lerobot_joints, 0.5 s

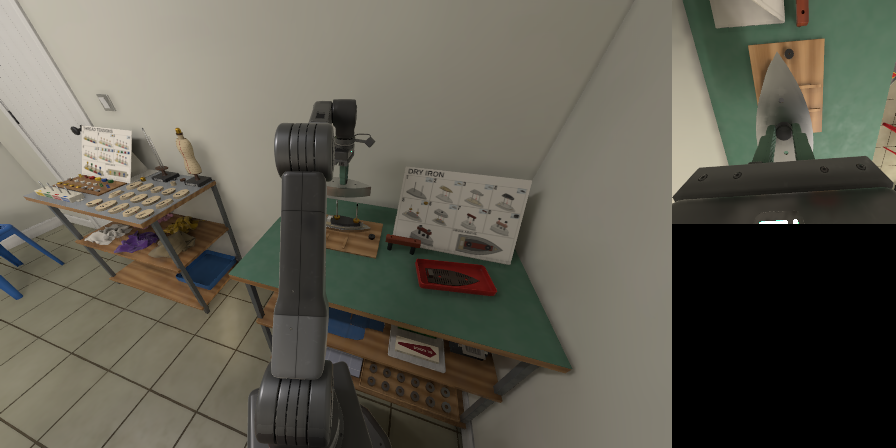R joints 19 45 36 0 98 103, 640 -270 241, -1 0 -100, -84 54 1, 23. Torso joints 346. Camera -84 -26 603, 77 -23 -60, -28 -96 0
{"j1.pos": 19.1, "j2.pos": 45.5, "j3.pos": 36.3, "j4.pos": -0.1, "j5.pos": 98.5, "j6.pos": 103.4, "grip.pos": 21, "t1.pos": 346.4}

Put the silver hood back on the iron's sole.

{"j1.pos": 20.4, "j2.pos": 49.9, "j3.pos": 39.4, "j4.pos": -0.2, "j5.pos": 90.6, "j6.pos": 102.1, "grip.pos": 0, "t1.pos": 346.5}
